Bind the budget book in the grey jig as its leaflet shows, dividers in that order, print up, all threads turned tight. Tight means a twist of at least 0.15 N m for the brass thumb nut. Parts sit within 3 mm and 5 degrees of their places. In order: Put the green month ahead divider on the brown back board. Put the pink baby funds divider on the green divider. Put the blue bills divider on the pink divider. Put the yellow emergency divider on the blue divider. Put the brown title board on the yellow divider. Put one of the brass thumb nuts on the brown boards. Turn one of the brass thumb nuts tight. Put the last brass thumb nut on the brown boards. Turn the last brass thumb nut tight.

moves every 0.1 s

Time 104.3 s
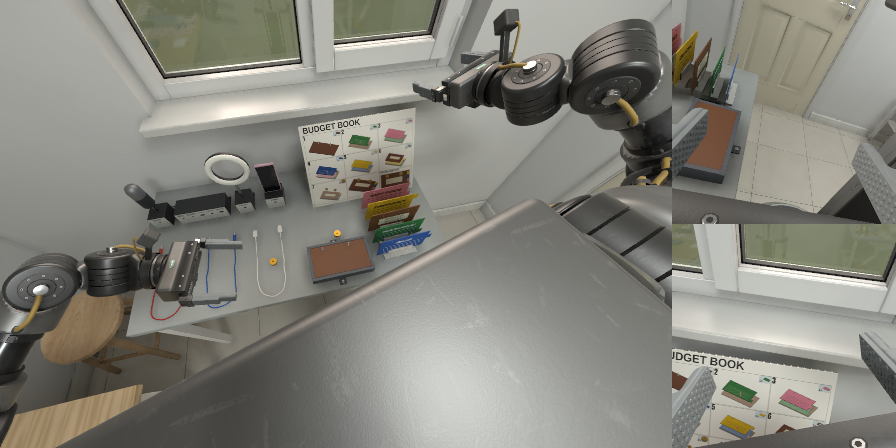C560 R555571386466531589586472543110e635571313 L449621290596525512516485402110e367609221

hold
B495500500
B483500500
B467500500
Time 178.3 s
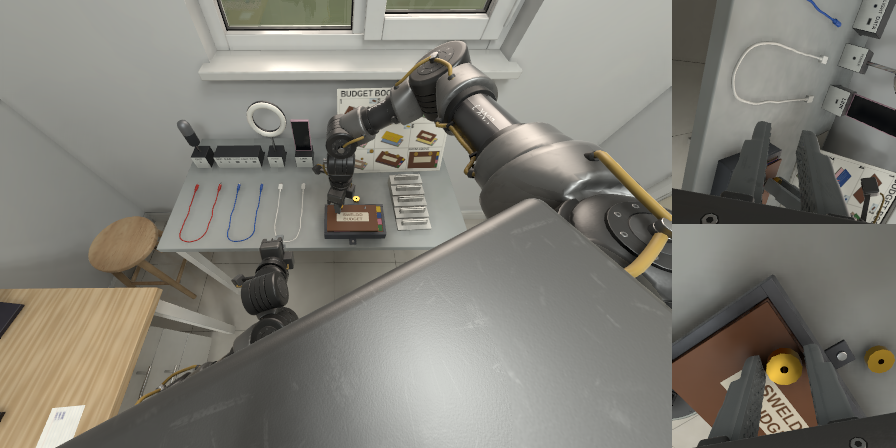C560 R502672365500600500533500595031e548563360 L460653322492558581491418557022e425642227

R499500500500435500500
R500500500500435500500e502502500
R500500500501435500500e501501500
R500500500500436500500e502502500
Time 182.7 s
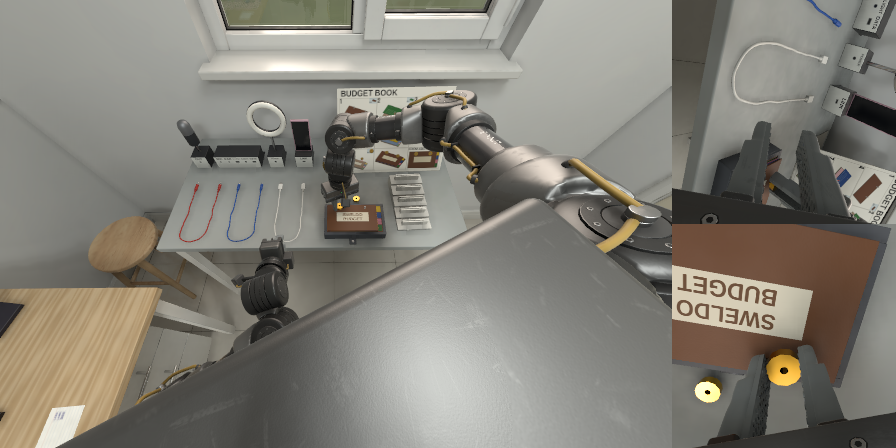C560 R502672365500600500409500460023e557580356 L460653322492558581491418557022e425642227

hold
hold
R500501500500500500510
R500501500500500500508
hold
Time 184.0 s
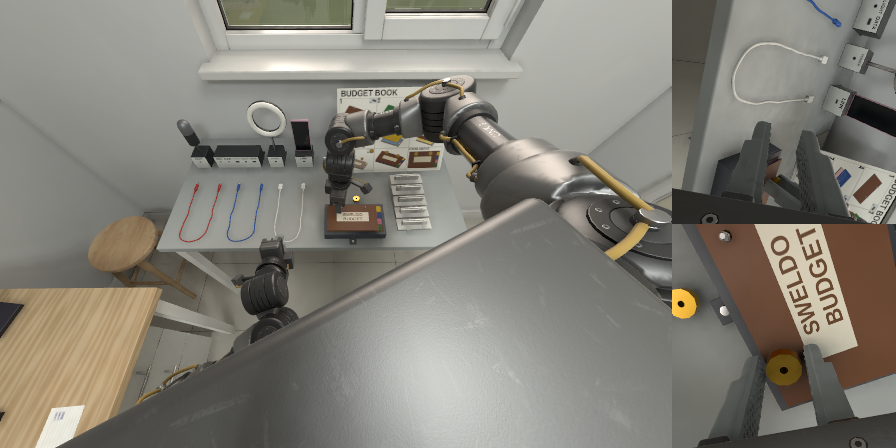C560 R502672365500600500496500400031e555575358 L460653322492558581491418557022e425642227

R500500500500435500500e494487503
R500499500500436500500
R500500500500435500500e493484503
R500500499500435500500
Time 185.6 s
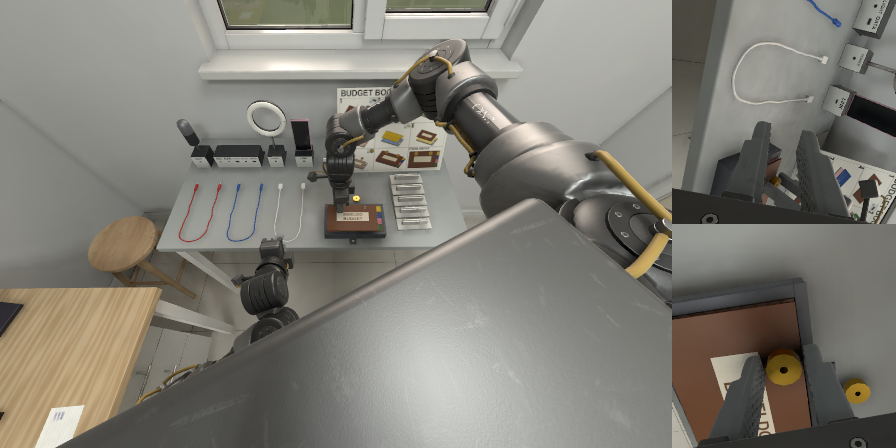C560 R502672365500600500491500600031e548562360 L460653322492558581491418557022e425642227

R500500500500435500500e501500500
R500500499500436500500e500499500
R500499500500435500500
R500500500500448500500
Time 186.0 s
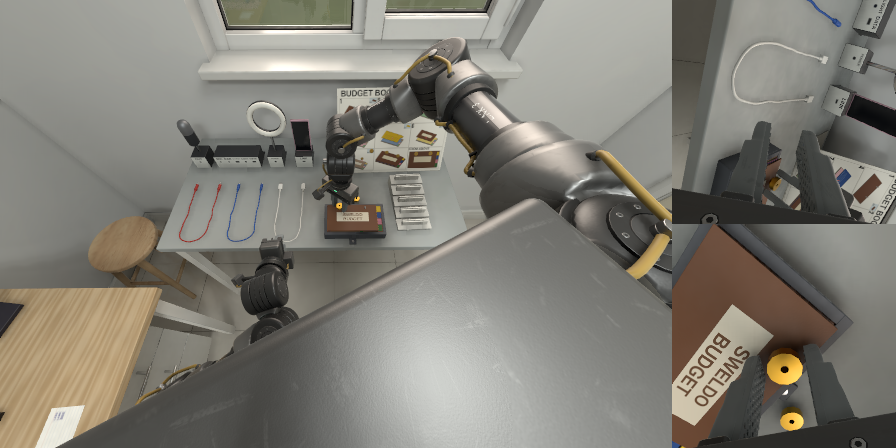C560 R502672365500600500419500559031e548562360 L460653322492558581491418557022e425642227

R500500500500470500500
hold
hold
hold
R500500500500501500469
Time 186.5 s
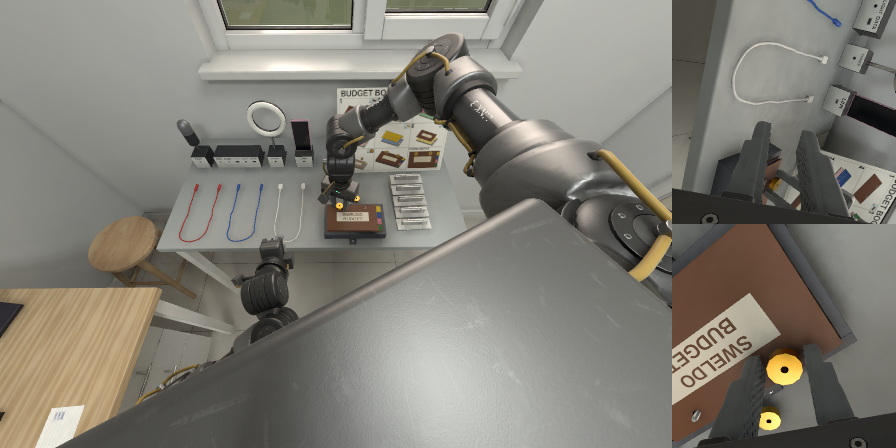C560 R502672365500600500407500536031e547560360 L460653322492558581491418557022e425642227

hold
R500500500500500500500
hold
R500500500500512500500
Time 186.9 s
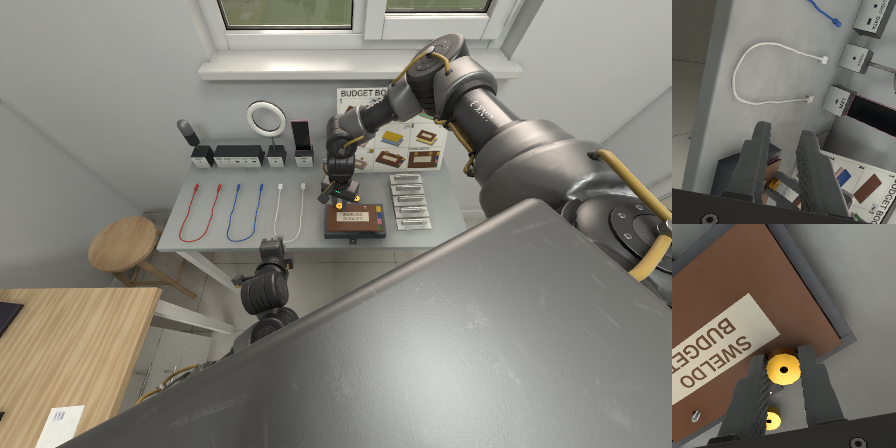C560 R502672365500600500407500536023e547560360 L460653322492558581491418557022e425642227

R500500500500535500500
R500500500500555500500
R500500500500564500500
R500500500500565500500
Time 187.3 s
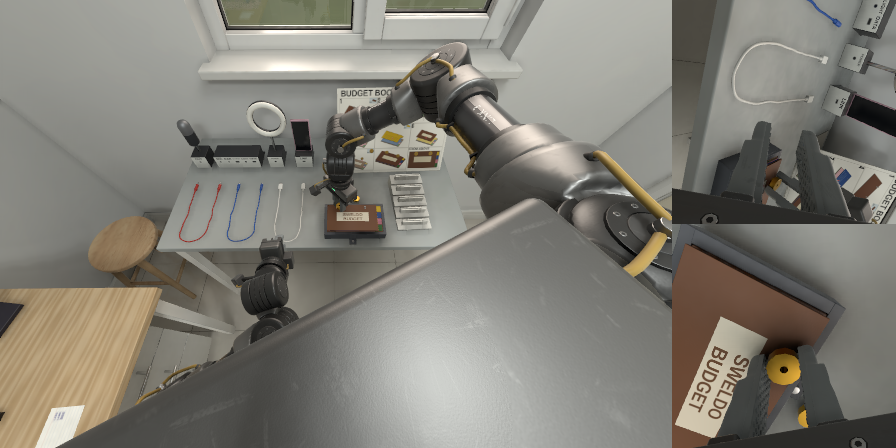C560 R502672365500600500442500581023e549564360 L460653322492558581491419557022e425642227

R500500500500565501500
R500500499500565501500
R500500499500565500500
R500500500500565500500
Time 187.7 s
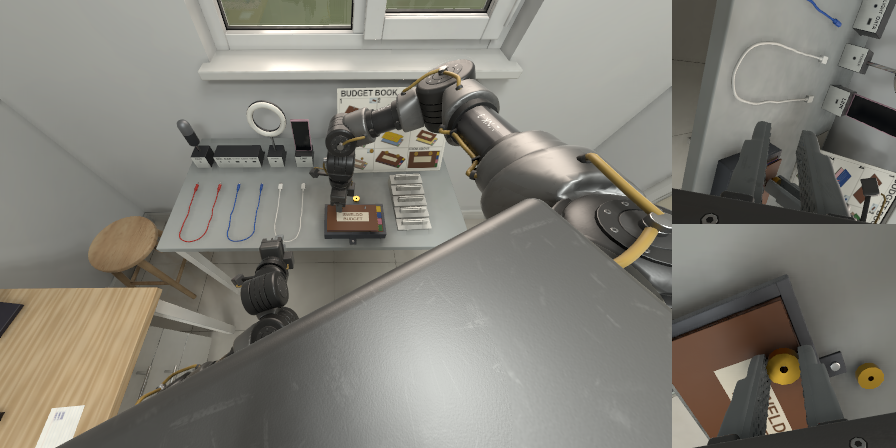C560 R502672365500600500523500597022e553570359 L460653322492558581491419557022e425642227

R499500500500565500500e503510498
R499500500500565500500
R499500499500565500500
R500500500500565500500
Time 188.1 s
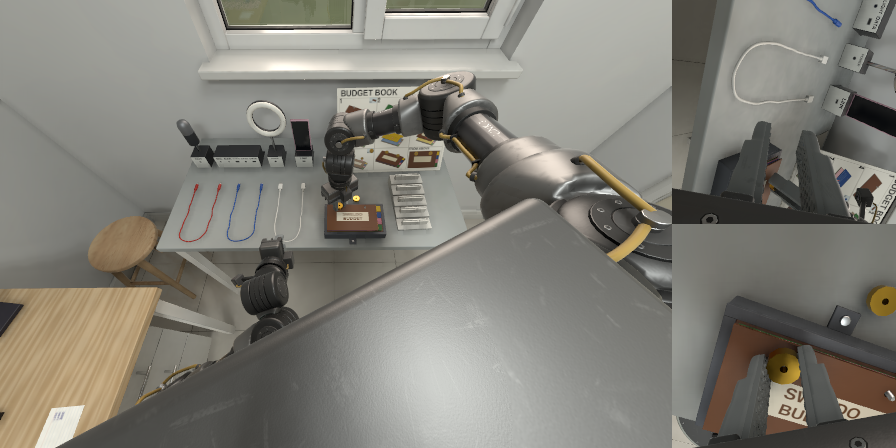C560 R502672365500600500588500547022e555574358 L460653322492558581491419557022e425642227

R500500500500565500500
R500500500500565500500
R500500500500565500500e504508497
R500500500500564500500e502502499
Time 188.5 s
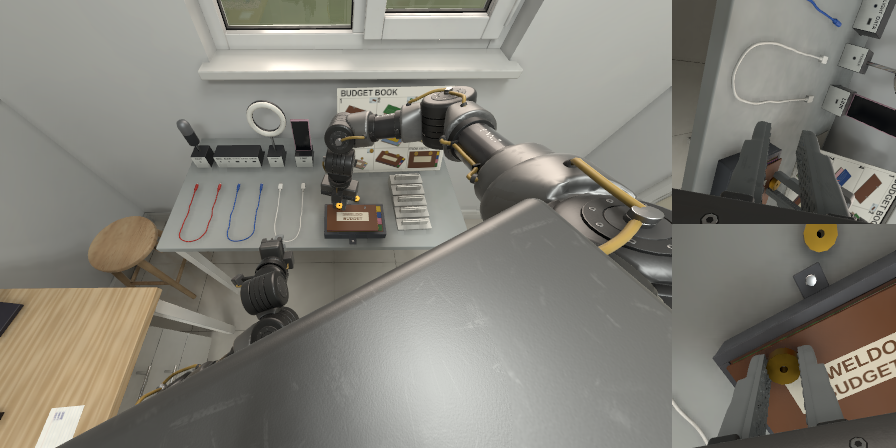C560 R502672365500600500594500465022e556579357 L460653322492558581491418557022e425642227

R500500500500564500500
R500500500500566500500e501499500
R500500500500566500500
R500500499500565500500e500497501
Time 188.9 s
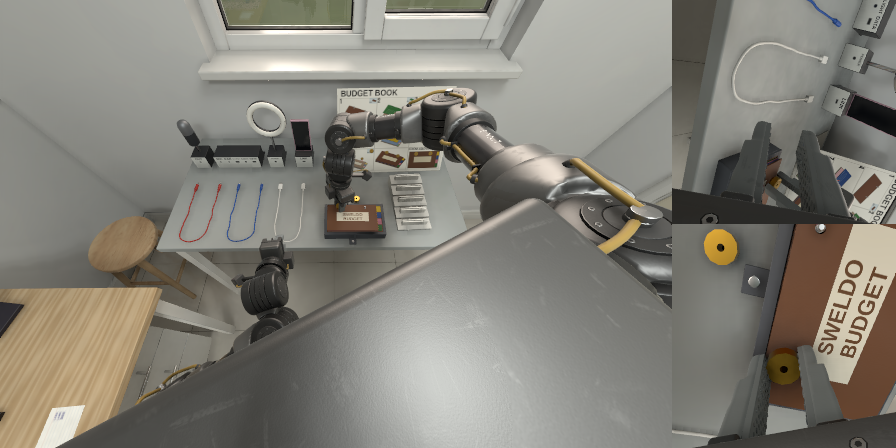C560 R502672365500600500537500407022e556579356 L460653322492558581491418557022e425642227

R500500499500565500500
R500500499500564500500e500496501
R500500500500565500500
R500500500500565500500e500499500
